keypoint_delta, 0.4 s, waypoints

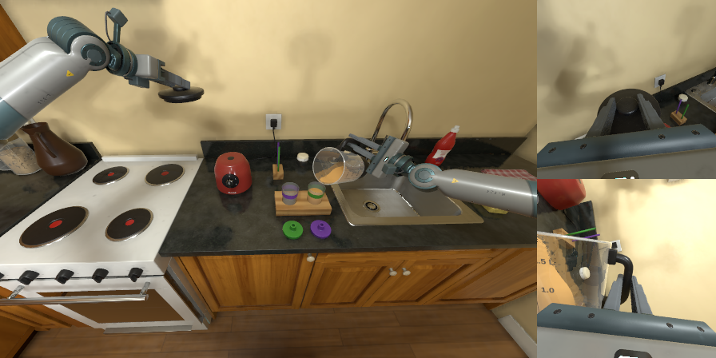R 309 300 616, -49 -2 87, 32 -93 16, 17. L -300 121 668, 29 43 86, 95 0 -32, 50. Base. Head 0 38. Camera 564, 0 62 79, 100 0 0

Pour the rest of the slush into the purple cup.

R500498499505483504494515498 L500500499490499504509499497 B500500500
